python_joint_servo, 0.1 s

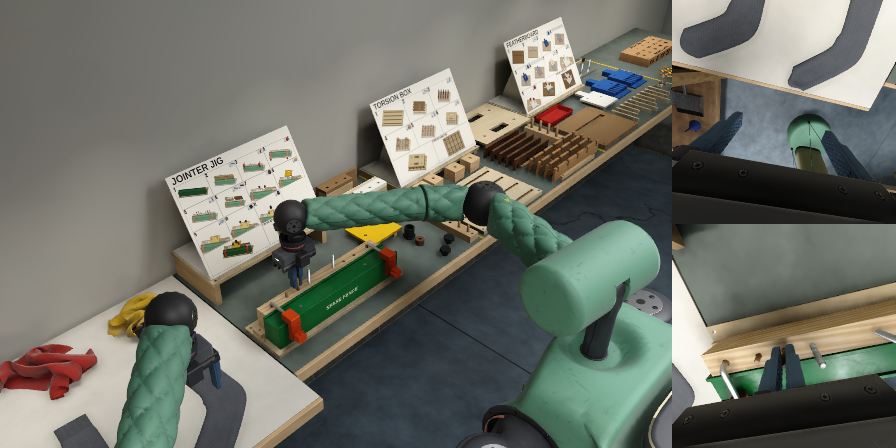R joints 86 26 -84 86 86 -93 59, 870 -38 106, 0 0 -100, 0 -100 0, 6. L joints 103 78 -86 121 101 -103 45, 600 450 273, 0 0 -100, 0 -100 0, 110. Torso joints 631. Base. Camera -220 821 1264, 60 -56 -58, -69 -72 -3
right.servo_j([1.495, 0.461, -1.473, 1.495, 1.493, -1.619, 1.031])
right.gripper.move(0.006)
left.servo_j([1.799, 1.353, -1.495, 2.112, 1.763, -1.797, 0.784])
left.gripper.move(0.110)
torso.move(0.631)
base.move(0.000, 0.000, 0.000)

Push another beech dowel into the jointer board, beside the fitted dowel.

right.servo_j([1.495, 0.460, -1.479, 1.492, 1.493, -1.614, 1.031])
right.gripper.move(0.000)
